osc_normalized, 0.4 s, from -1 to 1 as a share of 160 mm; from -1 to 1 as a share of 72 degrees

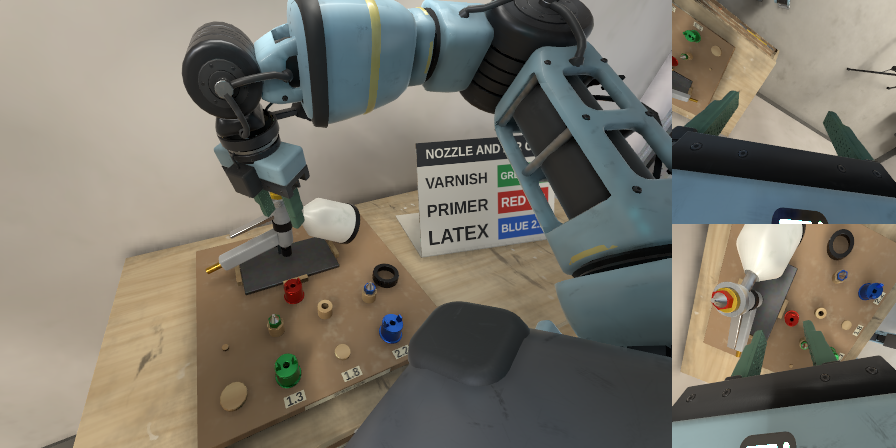R 500 -252 212, 6 -24 -97, -97 -23 -1, 49. L 390 186 419, 0 0 -100, 0 100 0, 110. Base. Head -46 38. Camera 196 -62 458, 56 -57 -61, -71 -70 0

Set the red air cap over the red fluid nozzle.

[-0.049, 0.045, -0.553, -0.003, 0.005, 0.367, 0.11, 0.000, 0.000, 0.000, 0.000, 0.000, 0.000, -1.00, 0.000, 0.000, 0.000, 0.000, 0.000]
